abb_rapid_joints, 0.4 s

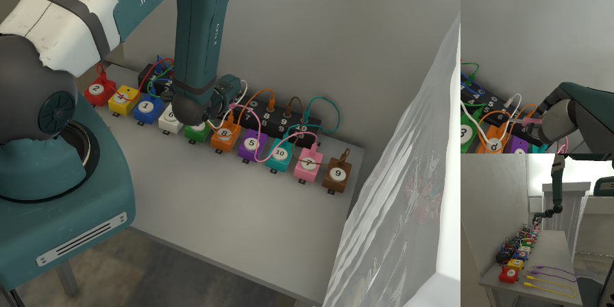R joints -21 69 117 -66 5, 537 205 901, 35 19 -92, 88 27 39, 2, tips 16 35 124, 16 60 125, 7 45 62. Torso joints 831. Base. Camera -12 -411 1653, 46 48 -75, 79 -60 9
MoveAbsJ [-21.3,68.8,116.8,-66.0,5.1], vmax, fine, tool0;
g_MoveTo 2.3;
Set_thumb [16.2,35.2,123.6];
Set_index [15.8,60.0,125.0];
Set_middle [6.6,45.0,62.4];
Set_torso [831.4];
Set_base [0.0,0.0,0.0];

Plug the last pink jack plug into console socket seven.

MoveAbsJ [-22.1,66.8,105.8,-54.4,-25.3], vmax, fine, tool0;
g_MoveTo 0.0;
Set_thumb [17.1,42.6,121.4];
Set_index [16.6,53.1,122.8];
Set_middle [6.5,45.1,62.4];
